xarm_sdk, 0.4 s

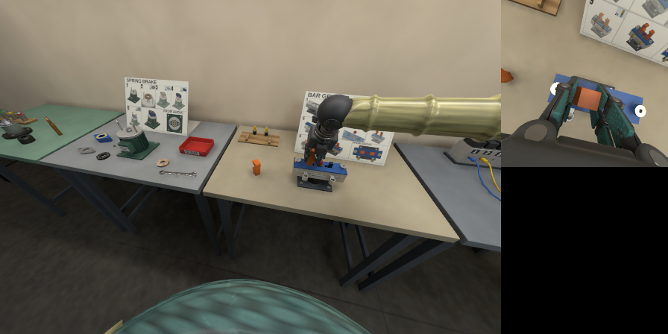R 679 -90 139, 41 1 -91, 2 -100 0, 31. Base. Camera 130 20 532, 72 18 -67, 24 -97 0
arm.set_servo_cartesian([679.2, -89.7, 139.3, -180.0, -24.2, 0.9])
arm.set_gripper_position(236)
base.move(0.0, 0.0, 0.0)

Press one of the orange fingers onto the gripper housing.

arm.set_servo_cartesian([679.1, -89.1, 141.9, -180.1, -23.6, 1.0])
arm.set_gripper_position(0)
base.move(0.1, 0.1, 0.0)
